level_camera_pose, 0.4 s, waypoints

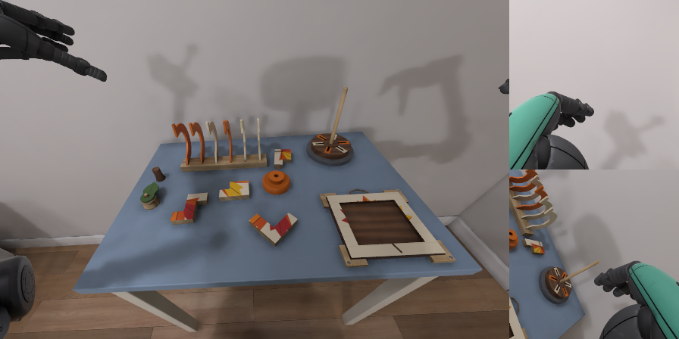R 345 105 190, 8 92 39, -57 -28 78, 96, tips 15 -12 123, 21 106 124, 4 106 125, -13 107 122, -28 104 102. L -280 46 342, 42 53 74, 64 40 -65, 96, tips 15 12 123, 21 -106 124, 4 -106 125, -13 -107 122, -28 -104 102. Base. Head 12 28. Camera 411, -4 67 74, 100 5 0
R586526298508592539443472578096t500500500i500500500m500500500r500500500l500500500 L430511335542553574564540435096t500500500i500500500m500500500r500500500l500500500 B500500500 E500500

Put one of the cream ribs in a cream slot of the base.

R586529295506594532444476580096 L430512335
